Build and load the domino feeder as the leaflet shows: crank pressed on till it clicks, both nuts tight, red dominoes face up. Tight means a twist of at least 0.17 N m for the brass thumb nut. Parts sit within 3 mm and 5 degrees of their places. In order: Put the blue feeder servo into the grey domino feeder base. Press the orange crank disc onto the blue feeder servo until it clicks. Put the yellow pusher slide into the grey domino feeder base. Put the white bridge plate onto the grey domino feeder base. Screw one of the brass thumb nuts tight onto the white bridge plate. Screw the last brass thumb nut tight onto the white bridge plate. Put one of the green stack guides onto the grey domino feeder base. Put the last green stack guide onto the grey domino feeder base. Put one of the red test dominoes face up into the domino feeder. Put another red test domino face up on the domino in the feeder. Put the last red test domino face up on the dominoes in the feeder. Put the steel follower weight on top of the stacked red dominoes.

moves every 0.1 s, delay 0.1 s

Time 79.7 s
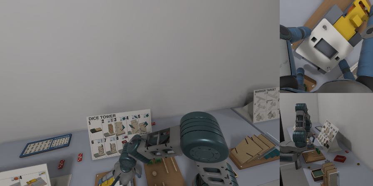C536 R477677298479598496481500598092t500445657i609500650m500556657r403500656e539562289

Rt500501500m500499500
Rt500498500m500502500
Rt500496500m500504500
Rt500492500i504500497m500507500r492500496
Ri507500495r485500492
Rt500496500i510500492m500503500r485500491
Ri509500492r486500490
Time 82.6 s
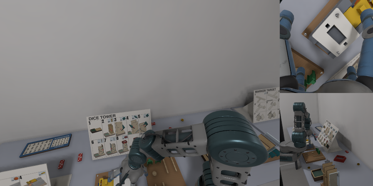C536 R487668298479598496481500598160t500407657i594500657m500593658r406500657e553557286

R501494500t500512500i487500500m500488500r513500500
R501483501
R503472503501495500500t500511499i489500499m500489499r511500499
R506463507501488498500t500511499i490500499m500490499r510500499
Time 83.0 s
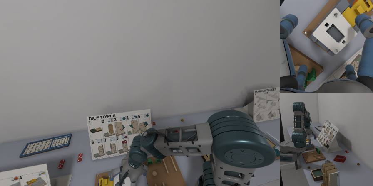C536 R487663298479598496481500598146t500418658i583500658m500583658r417500658e555556285

R510465513500483497500t500512500i489500500m500489500r511500500
R515476519500480497500t500513500i488500500m500488500r512500500
R523491523501477497500t500513500i488500500m500488500r512500500
R530502523502473497500t500512500i488500500m500488500r512500500
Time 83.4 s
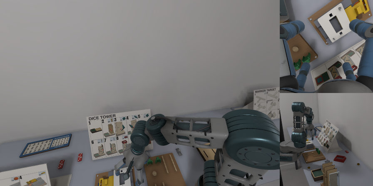C536 R492651304483598493455499590119t500433657i571500658m500570658r429500657e562555284

R536509520502471497500t500512500i488500500m500488500r512500500
R538511514502469497500t500512500i488500500m500488500r512500500
R540511509503468497500t500512500i488500500m500488500r512500500
R540511505504468497500t500512500i488500500m500488500r512500500
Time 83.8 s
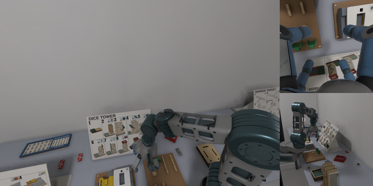C536 R508654312491599490421499561089t500448657i556500658m500556658r443500658e566555284

R541511502504468497500t500512500i488500500m500488500r512500500
R541511501504468498500t500512500i488500500m500488500r512500500
R542511500504469498500t500512500i488500500m500488500r512500500
R543512499505470499500t500510500i487500500m500488500r512500500
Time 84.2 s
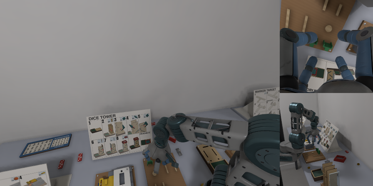C536 R526659313498600493402499518060t500463657i542500658m500542658r458500658e572554280

R544512498504471499500t500505500i488500500m500488500r512500500
R547512496504472499500t500503499i496500499m500496499r504500499
R550513495503477500500t500510497i486500495m500486495r514500495e516502472
R554514493502484500500t500502500i496500499m500496499r504500499e513503470
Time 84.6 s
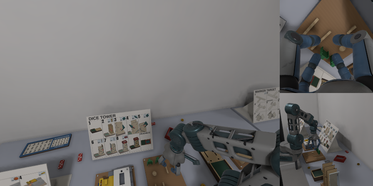C536 R546665312500600498403499476041t500471657i531500657m500531657r469500657e581554271

R559515488502490500500t500505498i489500496m500489496r511500496e510503470
R559514486t500495501i504500502m500503502r497500502e509503471
R556514480t500496501i504500502e507503472
R553514471t500496502e505503470
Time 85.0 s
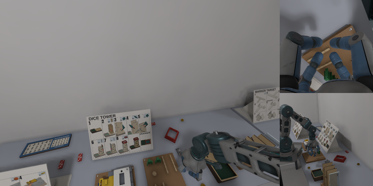C536 R570671307499600500406499465031t500474656i524500655m500524655r475500655e585555259

R546516468500500499500e503504475
R535520471r499500501e501505487
R523523481e501506501
R511523491e501508511
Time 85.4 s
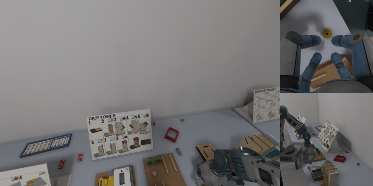C536 R588679295500600500406500465037t500471658i528500657m500528657r472500657e587557250

R504518497e500507511
R501508499
hold
hold
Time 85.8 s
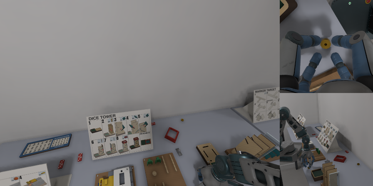C536 R590685293500600500406500465037t500471658i528500657m500528657r471500658e587559254

R500505501500501500500
R500510501500503500500
R501512501
R501511501
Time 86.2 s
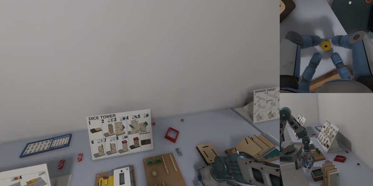C536 R590688293500600500406500467037t500471658i528500657m500528657r472500658e587560256

R500508500
R500506500
hold
hold
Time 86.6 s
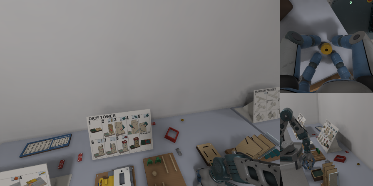C536 R590691294500600500406500467037t500472657i528500657m500528657r472500657e588562260

R500500500t500506500i495500500m500495500r506500500
R500500500500501500500t500512500i489500500m500489500r512500500
Ri489500500
R500500499500500500500t500503498i495500498m500495498r506500498
R500500499t500505496i491500495m500491495r509500495
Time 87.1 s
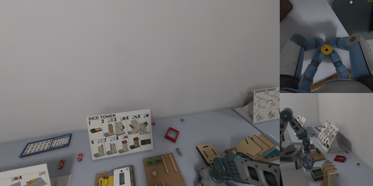C536 R590691294500600500405500468022t500480658i521500658m500522658r480500658e588562260

R500498500t500508495i487500493m500487493r513500493
R499489501i488500494r512500494
R497480503500499500500t500507497
R488475511500496500500
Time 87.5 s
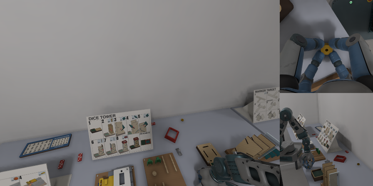C536 R590689294500600500405500468021t500481656i520500657m500520657r481500657e587561258

R477475522500491500500
R466482531499484500500
R459488534499479500500e489503520
R454492530500475500500
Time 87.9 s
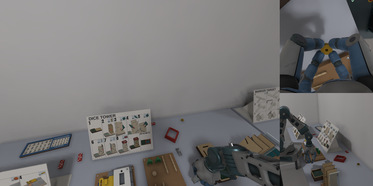C536 R581679302500600500411500455020t500481656i520500656m500520657r481500657e585558256

R451492523500473501500
R450491518500472501500
R450491516500471500500
R450491512500470500500
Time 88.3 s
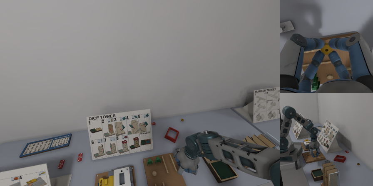C536 R560675313500600500435500424020t500481656i520500656m500520657r481500657e579559265

R451492510500469500500e485499523
R451492509500469501500
R450491509500469501500
R450490507500469500500
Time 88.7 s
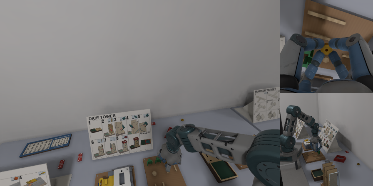C536 R539671317500600500475500403020t500481656i520500656m500520657r481500657e572559274

R450491506500470500500
R449492506500471501500
R448491503500472501500
R446490500500473500500
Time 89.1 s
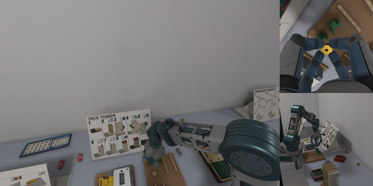C536 R517667320500600500520500402020t500481656i520500656m500520656r481500657e562561283

R446490497500475500500
R449490488500478501500e473509505
R456492480500482501500e477507500
R466500476501490501500t500506498r512500494
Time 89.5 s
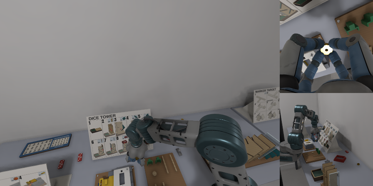C536 R494663318501600499555499417020t500481656i520500656m500520656r481500657e550564288

R474510478501496500500
R485518485500499500500
R495520493
R499514498
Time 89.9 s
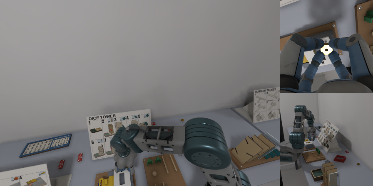C536 R483667310501600500563500423020t500480657i520500656m500520656r481500657e542567288

hold
hold
hold
R501500501
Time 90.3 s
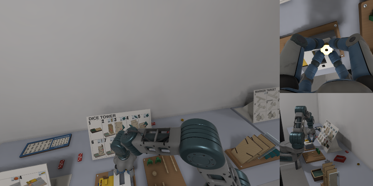C536 R482670309500600500563500422020t500480657i520500656m500520656r481500657e540568288

R501501501
R501502500500500501500
R501503500
R500503500
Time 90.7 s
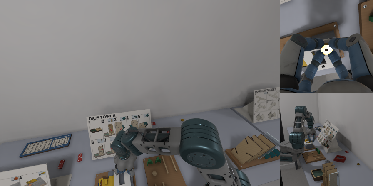C536 R482671309500600500563500422020t500480657i520500656m500520656r481500657e540568288

R500503500
R500504500
R500505500
R500505500
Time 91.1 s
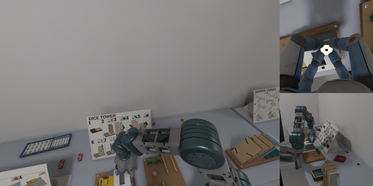C536 R482672309499600500563500422020t500480657i520500656m500520656r481500657e540568288

hold
hold
R501502501500514500500
R501502501500529500500
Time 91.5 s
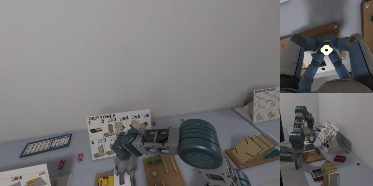C536 R482673309499600500563500423020t500480657i520500656m500520656r481500657e539568288

R501501500500543499500
R500501500500552499500
R500502500500555500500
R501501500500556500500i489499495r512499494
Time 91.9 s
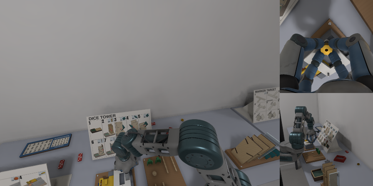C536 R482673309500600500511500401020t500480657i520500656m500520656r481500657e539569288

R501501501499557500500i489499495r512499494
R501502501499557500500i489499495r512499494
R501501500500556500500i489499495r511499494
R500501500500556500500i489499494r511499494
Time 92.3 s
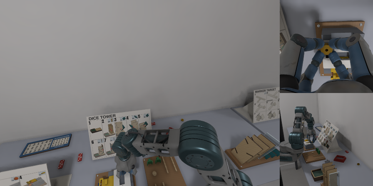C536 R482673309500600500434500425020t500481657i520500656m500520656r481500657e540569288

R500501500500557500500i489498495r512498494e498498502
R500501500499557500500i489498495r511498495
R500501500499556500500i489498495r511498495
R500501500500556500500i489498495r511498495
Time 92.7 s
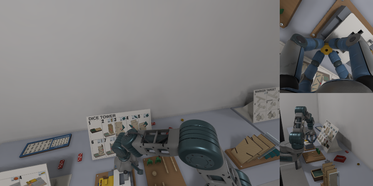C536 R482673309500600500400500499020t500480657i520500656m500520656r481500656e539569288

R500501500500556500500i489498495r512498495
R500501500500555500500i489498495r512498495
R500501500500555500500i489498495r512498495
R500501500500556500500i489498495r511498494
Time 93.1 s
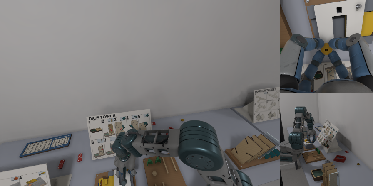C536 R482673309500600500432500573020t500480657i520500656m500520656r481500657e539569288

R500501501500556501500i489498495r511498494e498498503
R500501501500556501500i489498495r511498494
R500501501500556500500i489498495r511498495
R500501500500556500500i489498495r511498495
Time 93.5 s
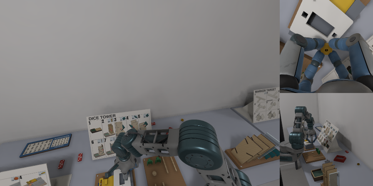C536 R482673309500600500508500600020t500480657i520500656m500520656r481500656e539569288

R500501501500555501500i489498495r511498495
R500501501500555501500i489498495r511498495e500499501
R500501501500556500500i489498495m500489495r512498495
R500501501500554500500i489498495r511498495
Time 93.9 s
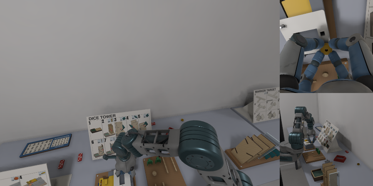C535 R482673309500600500579500562020t500480657i520500656m500520656r481500656e539569288

R500500501500546500500i489498495r512498494
R500501501500534500500i489498495r512498494
R500501501500519500500t500507497i489498495r512498494
Ri489498495r512498494
